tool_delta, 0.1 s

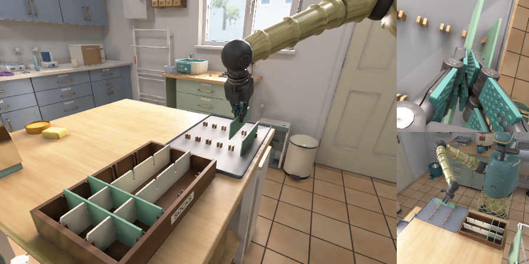R 159 250 722, 22 88 41, 88 0 -47, 3. Camera 1226, 1 41 91, 100 -3 0

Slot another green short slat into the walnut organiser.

R490492453505500491497
